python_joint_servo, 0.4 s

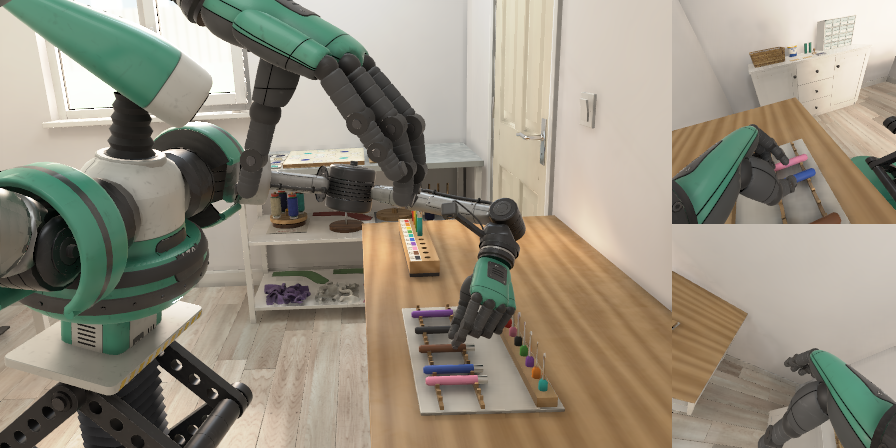R joints 8 121 31 90 114 -79 16, 482 -388 435, 0 0 -100, 100 0 0, 96, tips 15 -12 123, 21 106 124, 4 106 125, -13 107 122, -28 104 102. L joints 85 34 -79 62 128 -80 -47, 541 98 75, -45 -18 -88, -23 97 -8, 8, tips 15 -31 124, 15 -64 126, 6 -43 74, -10 -41 66, -22 -40 59. Torso joints 201. Base. Camera 600 -780 522, -26 92 -28, 97 26 -5
right.servo_j([0.145, 2.111, 0.546, 1.569, 1.990, -1.379, 0.272])
right.gripper.move(0.096)
right.move_thumb(0.015, -0.012, 0.123)
right.move_index(0.021, 0.106, 0.124)
right.move_middle(0.004, 0.106, 0.125)
right.move_ring(-0.013, 0.107, 0.122)
right.move_little(-0.028, 0.104, 0.102)
left.servo_j([1.492, 0.594, -1.378, 1.081, 2.226, -1.395, -0.822])
left.gripper.move(0.008)
left.move_thumb(0.015, -0.031, 0.124)
left.move_index(0.015, -0.064, 0.126)
left.move_middle(0.006, -0.043, 0.074)
left.move_ring(-0.010, -0.041, 0.066)
left.move_little(-0.022, -0.040, 0.059)
torso.move(0.201)
base.move(0.000, 0.000, 0.000)

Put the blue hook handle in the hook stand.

right.servo_j([0.144, 2.110, 0.546, 1.568, 1.991, -1.379, 0.271])
left.servo_j([1.450, 0.559, -1.369, 1.034, 2.212, -1.378, -0.855])
left.move_thumb(0.016, -0.031, 0.124)
left.move_little(-0.021, -0.039, 0.059)
